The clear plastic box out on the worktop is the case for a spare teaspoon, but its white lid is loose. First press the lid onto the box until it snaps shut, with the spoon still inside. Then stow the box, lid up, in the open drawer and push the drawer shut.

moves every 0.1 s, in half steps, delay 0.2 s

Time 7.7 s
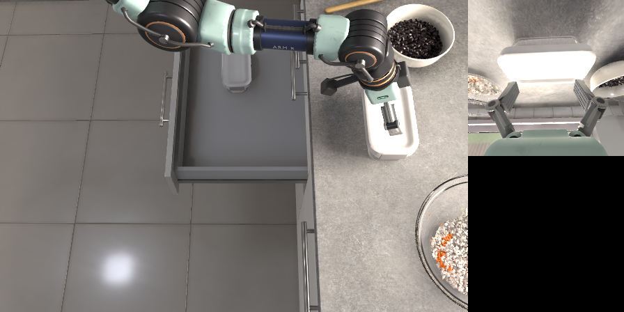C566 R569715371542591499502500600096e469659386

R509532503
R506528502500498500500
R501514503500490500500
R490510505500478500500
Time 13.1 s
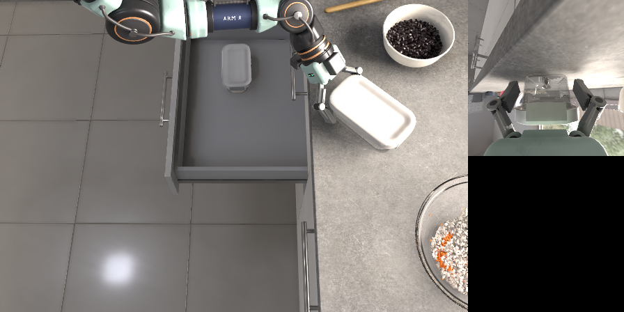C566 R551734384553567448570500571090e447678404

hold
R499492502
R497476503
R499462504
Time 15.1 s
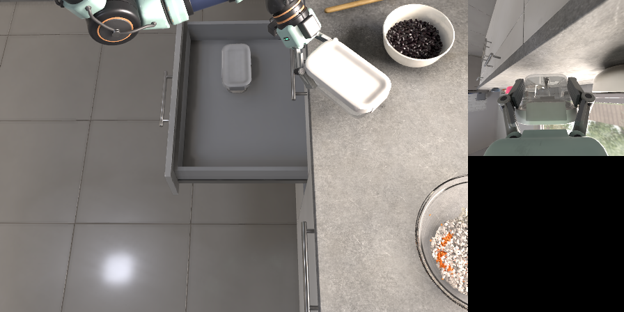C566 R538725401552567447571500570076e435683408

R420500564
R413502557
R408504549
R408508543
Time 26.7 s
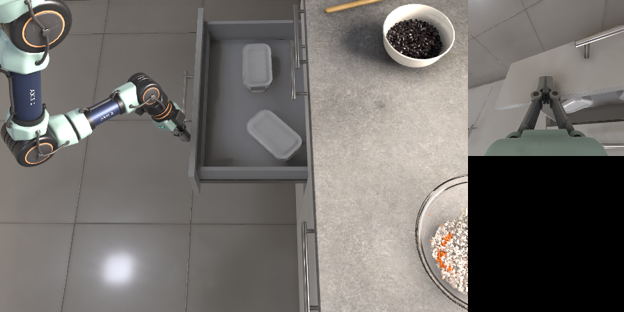C566 R453828414534593489532499595000e374751378

R602500496496484486500
R600500498496484488500
R602500498497484489500
R602498498497484489500
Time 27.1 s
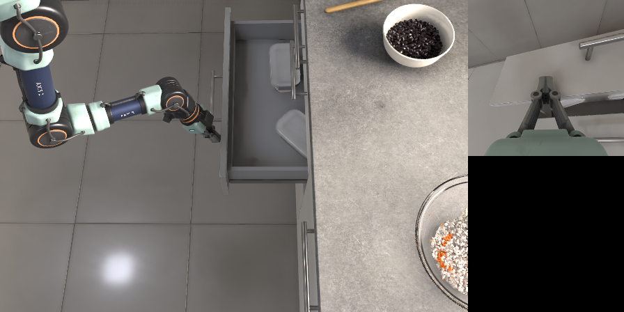C566 R475828413543590492521499598000e382756390

R600498498497484489500
R598500497497486489500
R596500498498488487500
R589500498500492487500
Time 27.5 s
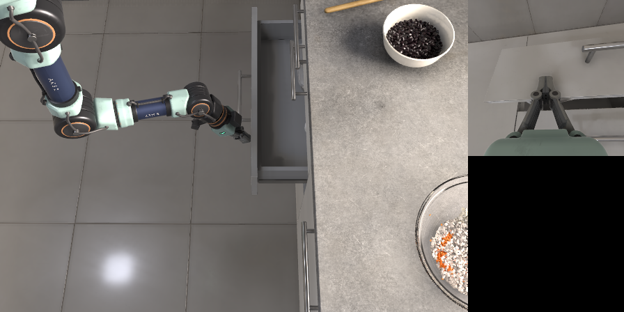C566 R497828412551586496508500600000e395759397

R580500499499496489500
R568500499499498491500
R557500500501500492500
R551500500500500494500
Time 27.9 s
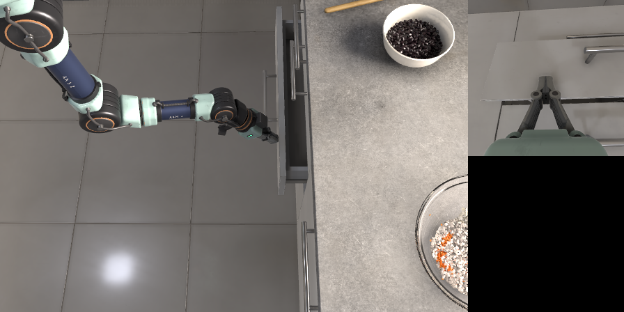C566 R516828412559581499502500600000e410759400

R544500500499500496500
R540500501
R534500501
R530500499
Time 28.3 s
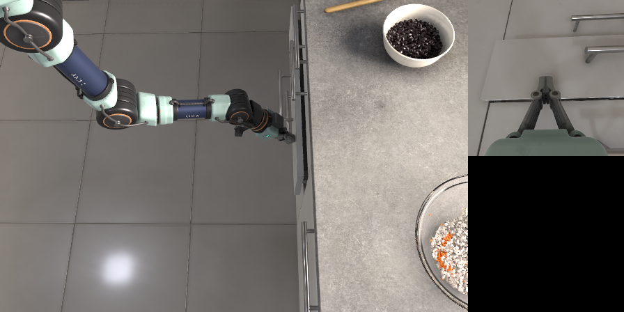C566 R528829412563578499502500600000e420757401

R523500499
R515498499
hold
hold
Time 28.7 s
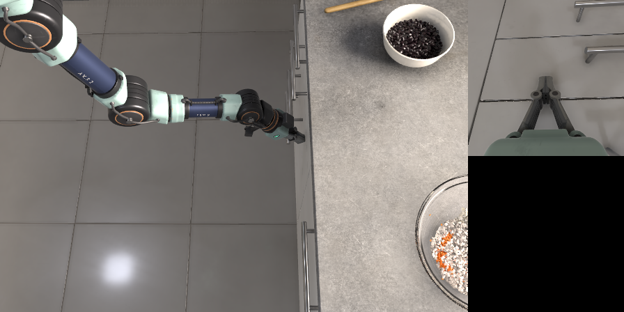C566 R534829412563578499502500600000e427756402

R497496501501500498540
R483490501501500498540
R453484501500500500540
R428480501500500500540
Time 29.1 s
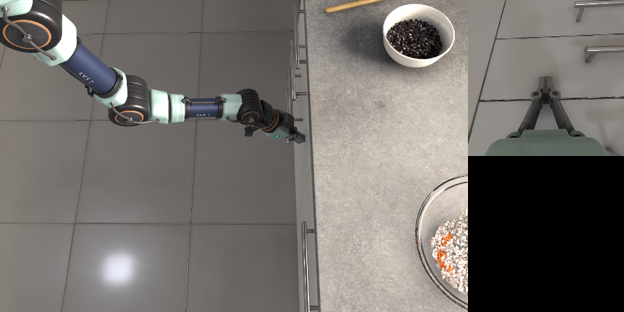C566 R534828412563578499502500600000e427756402

R420476501500500500540
R426476501500500500540
R444482502500500500540
R464490501500502500533
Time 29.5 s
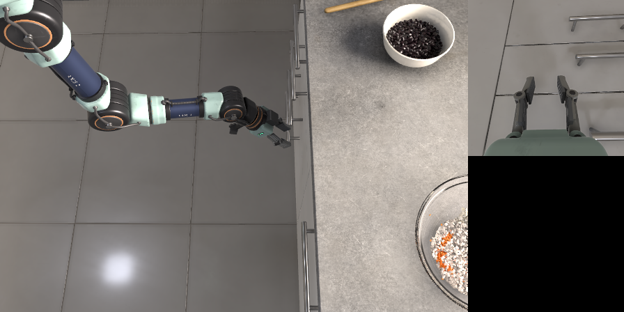C566 R521824412563578499502500600049e412759400

R485494499
R496500501500500500500
hold
R500500500
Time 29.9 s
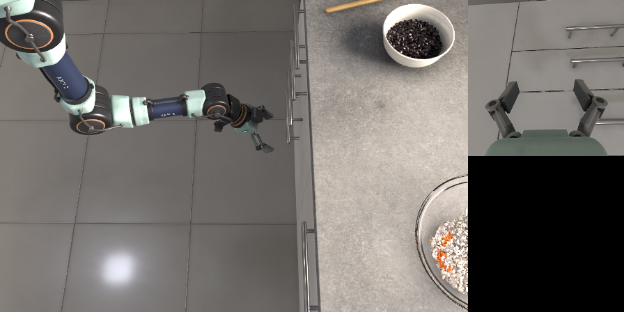C566 R513821412563578498503500600096e403759399

hold
hold
hold
hold
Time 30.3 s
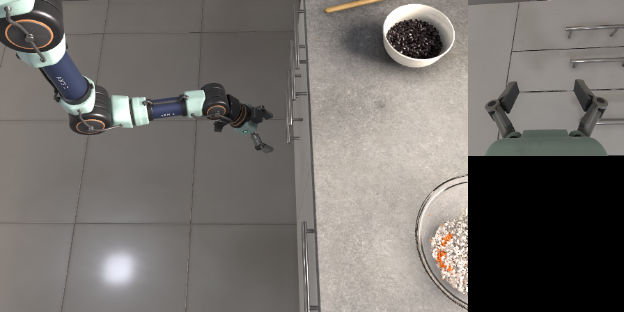C566 R513821412563578499502500600096e403759399

hold
hold
hold
hold
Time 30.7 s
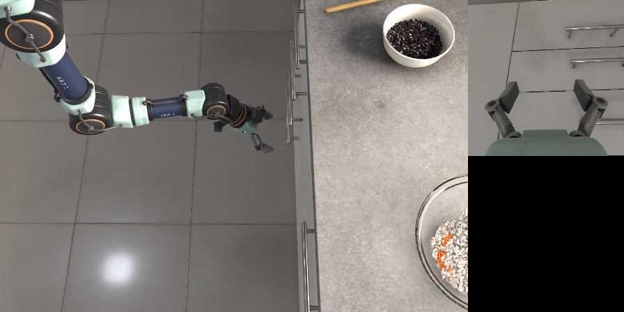C566 R513821412563578499502500600096e403759399

done
